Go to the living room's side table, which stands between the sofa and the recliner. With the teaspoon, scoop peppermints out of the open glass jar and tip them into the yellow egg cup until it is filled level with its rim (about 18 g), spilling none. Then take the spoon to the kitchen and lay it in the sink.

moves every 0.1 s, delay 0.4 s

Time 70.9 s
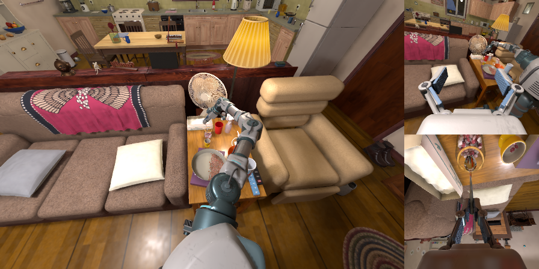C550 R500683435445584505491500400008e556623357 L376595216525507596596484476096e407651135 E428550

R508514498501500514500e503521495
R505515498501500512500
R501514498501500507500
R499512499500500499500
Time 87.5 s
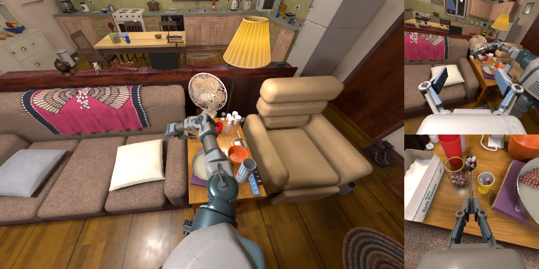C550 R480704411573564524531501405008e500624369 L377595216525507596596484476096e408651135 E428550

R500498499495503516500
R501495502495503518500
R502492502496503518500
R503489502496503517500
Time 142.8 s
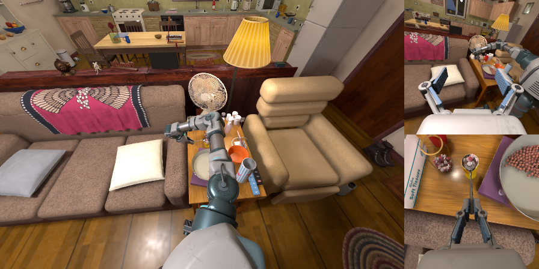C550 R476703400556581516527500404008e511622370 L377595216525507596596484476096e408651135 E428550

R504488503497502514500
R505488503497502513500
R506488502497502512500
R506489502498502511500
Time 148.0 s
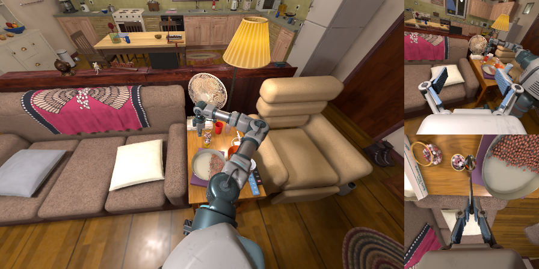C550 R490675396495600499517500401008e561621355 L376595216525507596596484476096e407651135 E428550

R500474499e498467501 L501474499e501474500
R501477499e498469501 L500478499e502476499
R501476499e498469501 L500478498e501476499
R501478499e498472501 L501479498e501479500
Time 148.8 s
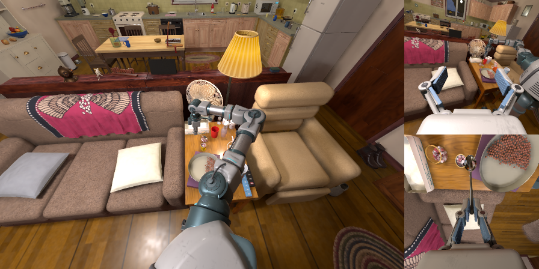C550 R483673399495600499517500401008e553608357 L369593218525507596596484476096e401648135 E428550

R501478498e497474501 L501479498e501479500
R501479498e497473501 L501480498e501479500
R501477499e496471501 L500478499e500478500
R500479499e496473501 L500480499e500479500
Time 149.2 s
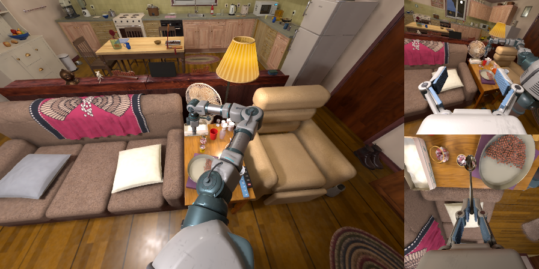C550 R481673399495600499517500401008e551605358 L367593219525507596596484476096e400647136 E428550

R500480499e496474501 L501481498e501480500
R501479499e495471501 L501481498e501480500
R501481499e494469501 L501482498e501480499
R501486498e493473501 L501487498e502484499
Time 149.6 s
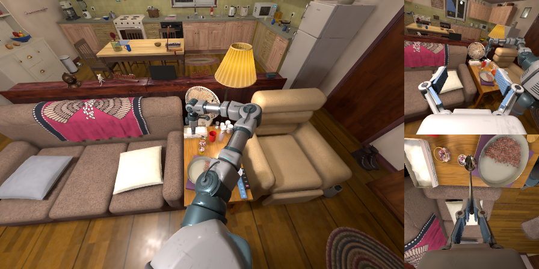C550 R479673400495600499517500401008e548602359 L365593220525507596596484476096e398647136 E428550

R501492498e494482501 L501493498e501491499
Re495492501
hold
hold
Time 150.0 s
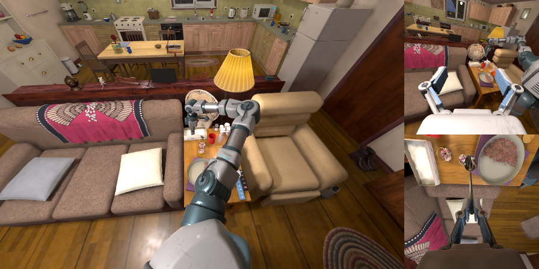C550 R478675400495600499517500401008e546598359 L364594220525507596596484476096e398647135 E428550

hold
L501498499
L499502500499499500500
L495515506495495499500
L489535513490489499500
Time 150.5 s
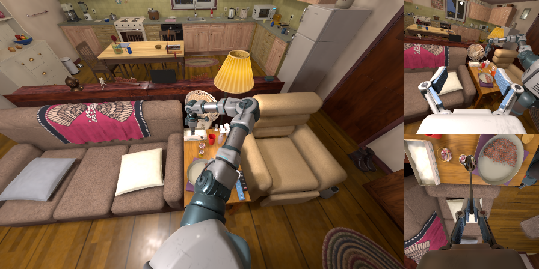C550 R478675400495600499517500402008e544594359 L364595220525507596596484476096e399646135 E428550

R501498499 L484555518485484500500
L482572518481481502500e514503481
L485581513480480504500e517501477
L492583506482482507500e519502477
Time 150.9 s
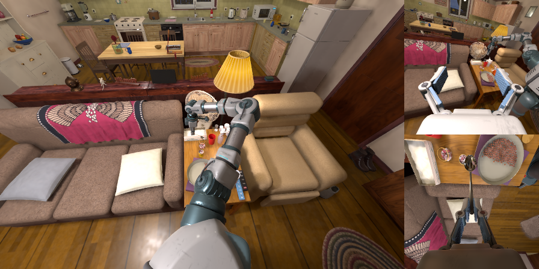C550 R478675400495600500517500402008e544594359 L362600222520512597597482482096e399646134 E428550

L501575500485486509500e518501479
L508561497488490508500e515499482
L510544497492494507500e511498487
L508526497495498505500
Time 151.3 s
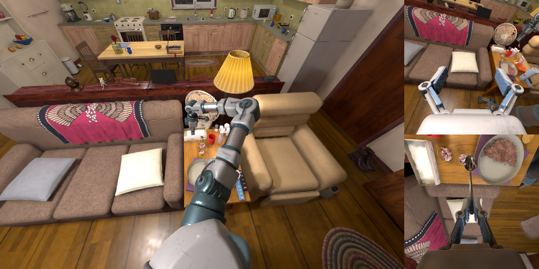C550 R478675400495600500517500402008e544594359 L355632230493538592598485514096e405648127 E428550

L504510498
L502501498
hold
hold
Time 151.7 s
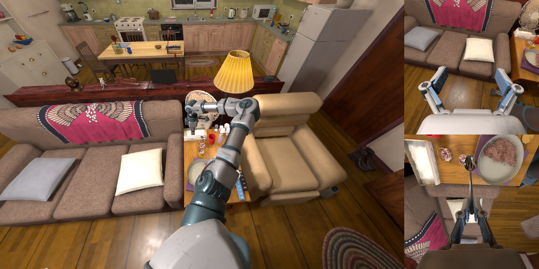C550 R478675400495600500517500402008e544594359 L358656230477549584596500527096e412648119 E428550

hold
hold
hold
L501497498
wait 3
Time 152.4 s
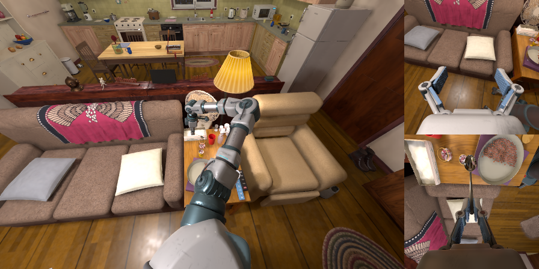C550 R478675400495600500517500402008e544594359 L358658230476550583596501527096e413648118 E428550

hold
Le502516507
Le505531514
L502500499e506537519
Le506537523
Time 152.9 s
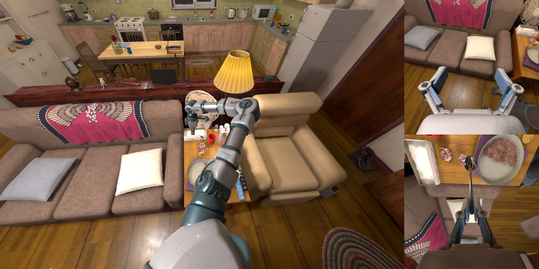C550 R478675400495600500517500402008e544594359 L359657230476550583596501527096e413647118 E428550

Le506538528
Le506537532
L501499500e506535536
Le506533540
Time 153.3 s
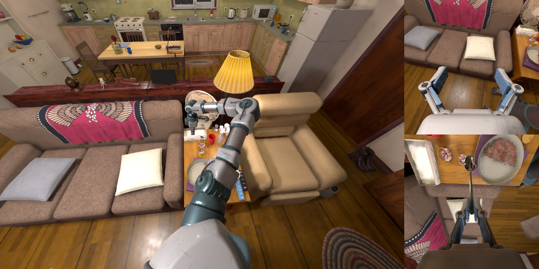C550 R478675400495600500517500402008e544594359 L359657230476550583596501527096e414658123 E428550

L501499500500500500500e506530543
Le506526546
Le506523549
L502498500e505518551
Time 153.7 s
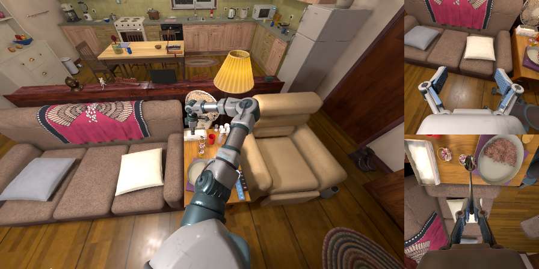C550 R478675400495600500517500402008e544594359 L359657230476550583596501527096e418674135 E428550

Le504513549
Le502506533
hold
hold
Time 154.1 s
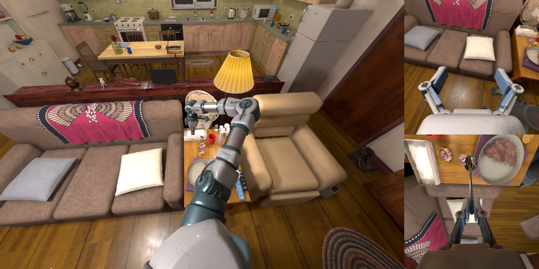C550 R478675400495600500517500401008e544594359 L358658229476550583596500527096e421686154 E428550

hold
R498495495500499501500
R495491491499498503500
R492486486499496505500
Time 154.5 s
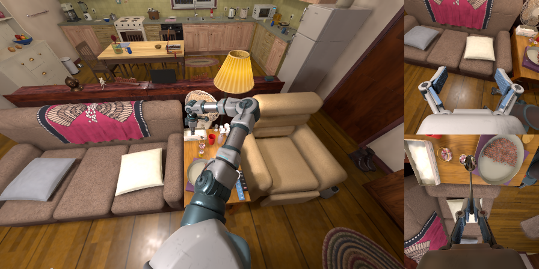C550 R478675400495600499517500401008e544594358 L359658229476550583596501528096e423690167 E428550

R490483482498494506500
R488482481498494506500
R488483481498494506500
R491485485498495505500
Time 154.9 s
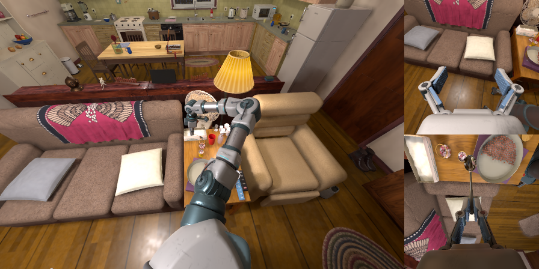C550 R476673398492600498519500402008e545593358 L358658229476550583596501528096e423689167 E428550

R494489490499496504500
R497494494
hold
hold
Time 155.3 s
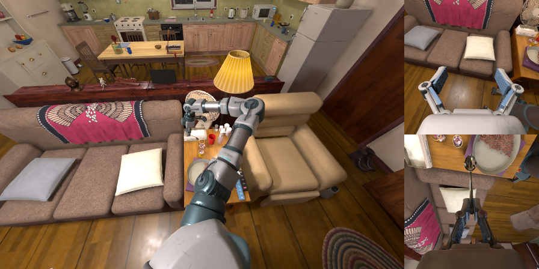C550 R471666390484599495528500404008e548592356 L358657229476550583596501528096e422689167 E428550

hold
L501499499
R499500498500498500500
R496502498500495499500
R492505499501492498500e490512510
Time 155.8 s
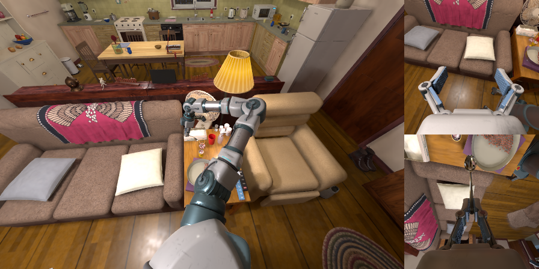C550 R470665389482598494531500405008e549591355 L358657229476550583596501528096e422689167 E428550

R487508499502490498500e487517513
R483511498502487497500e483519515
R480513496502483497500e479521516
R477515495503481497500e475526517
R473516495503479496500
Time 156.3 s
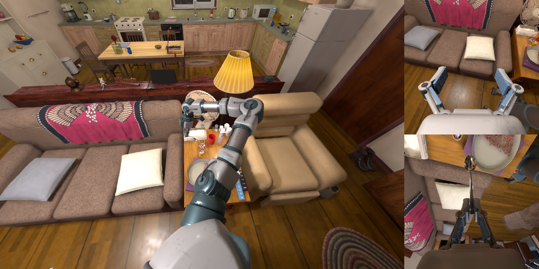C550 R468666389483598493537500407008e546594357 L358658229476550583596501528096e422689168 E428550

R469517493504477496500
R466519491505474496500
R462519489507472496500
R458520486508471496500
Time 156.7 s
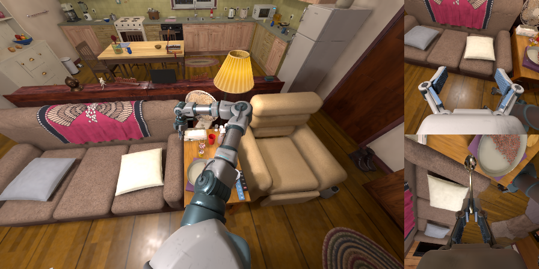C550 R459673388490599493558500419008e538603364 L359657229476550583596501528096e422689167 E428550

R453520482508469497500
R447520477509465498500e448537500
R441520472511463499500e445534495
R436518465512461501500e444535489
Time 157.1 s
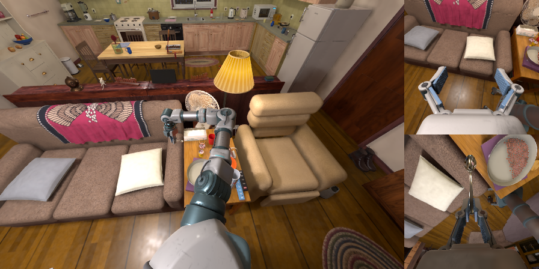C550 R444682385499600498585500447008e523618370 L359657229476550583596501528096e423689167 E428550

R434516458513460503500e444536483
R433512452513460505500e448535478
R433508445512460507500e451533474
R435504440511462508500e456532470
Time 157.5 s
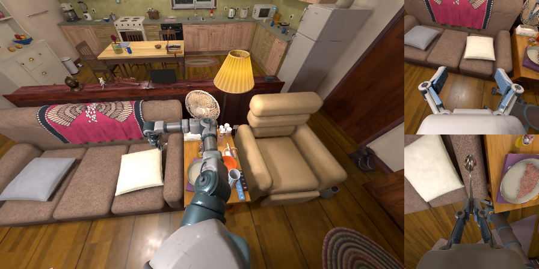C550 R421691376501599511600500495008e501635370 L359657229476550583596501528096e423689167 E428550

R440499438509465509500e460531466
R446494438507468510500e466529464
R453491439506472510500e471527463
R461489443505476510500e475524464
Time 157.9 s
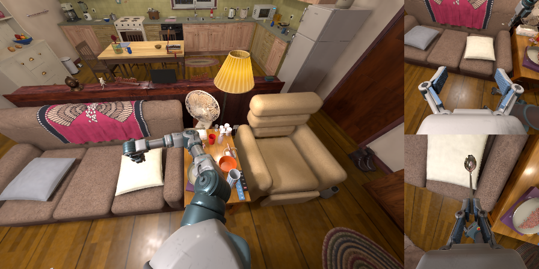C550 R392698356485595525585500552008e478650361 L359657229476550583596501528096e423689167 E428550

R468488448504480509500e479521466
R474487454503483508500e482517468
R479487461502486507500e486514471
R484488468501489505500e489510475
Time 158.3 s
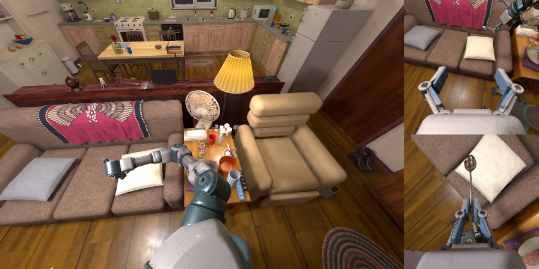C550 R368697330461589523551500586008e463663346 L359658230476550583596501528096e424690168 E428550

R489490475500492504500e491508480
R493492482500495503500e494505486
R497495489500497502500e496503491
R500496496
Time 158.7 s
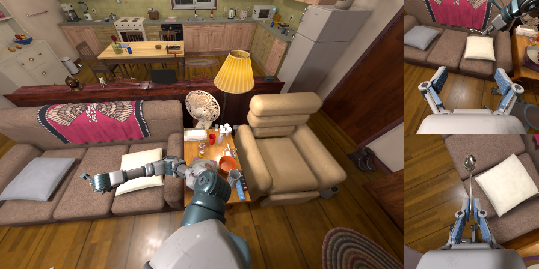C550 R356692310446583515527500596008e455670333 L359658230476550583596501528096e424690168 E428550

R501498499
hold
hold
hold
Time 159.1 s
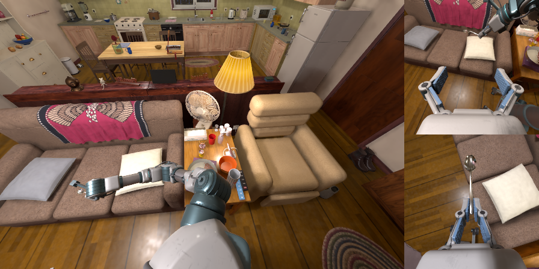C550 R352689302442581511519500598008e452673327 L359658230476550583596501528096e424690168 E428550

hold
hold
R502498501
hold
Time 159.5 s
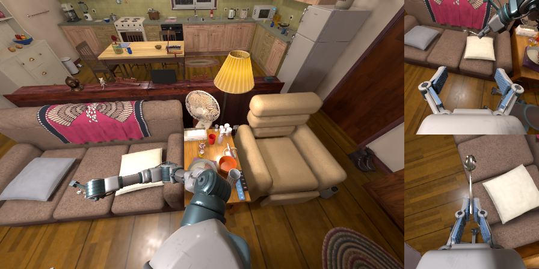C550 R352689302442581511519500598008e452673326 L359658230476550583596501528096e424690168 E428550

R502499501
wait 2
E504500
E521498
E549495
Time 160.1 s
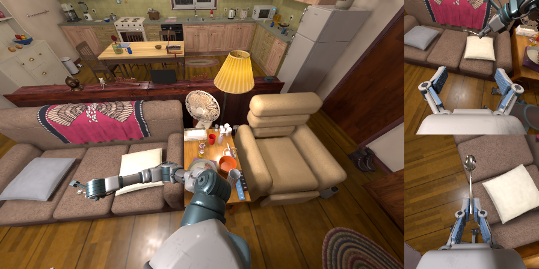C550 R352689302442581511519500598008e453673327 L359658230476550583596501528096e424690168 E428550

E583491
E613488
E634486
E643485
E639486
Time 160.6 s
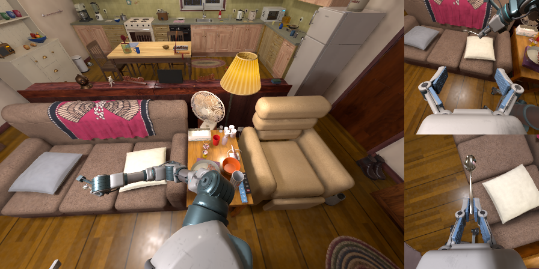C550 R358689313443581515526500597008e460673330 L360658240482550585598501520096e419690174 E432550

E623487
E596490
E560494
hold
